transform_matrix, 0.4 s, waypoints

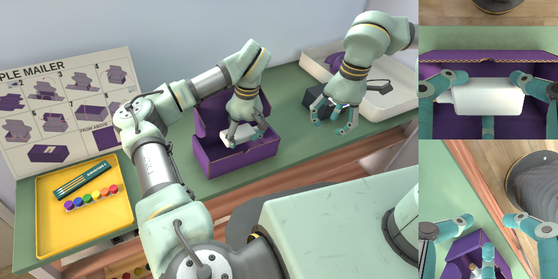R 393 -213 177, 0 0 -100, -64 77 0, 45, tips 0 -31 147, 26 15 147, -26 15 147. L 470 6 109, 0 0 -100, -64 77 0, 68, tips 0 41 146, 35 -18 146, -39 -23 147. Base. Camera -33 234 665, 67 -18 -73, -26 -97 0
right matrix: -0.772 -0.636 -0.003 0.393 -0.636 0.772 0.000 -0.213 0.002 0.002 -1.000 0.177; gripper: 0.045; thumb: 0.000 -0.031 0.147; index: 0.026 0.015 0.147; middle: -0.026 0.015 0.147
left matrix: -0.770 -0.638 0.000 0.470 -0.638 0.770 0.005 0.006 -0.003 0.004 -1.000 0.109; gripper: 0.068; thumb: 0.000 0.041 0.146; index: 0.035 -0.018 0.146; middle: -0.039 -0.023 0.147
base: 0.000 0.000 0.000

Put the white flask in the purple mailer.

right matrix: -0.769 -0.639 0.004 0.393 -0.639 0.769 -0.001 -0.212 -0.003 -0.003 -1.000 0.177
left matrix: -0.771 -0.637 0.001 0.479 -0.637 0.771 0.004 0.008 -0.003 0.003 -1.000 0.035; gripper: 0.053; thumb: 0.000 0.031 0.144; index: 0.022 -0.015 0.143; middle: -0.022 -0.013 0.143
base: 0.001 0.000 0.000
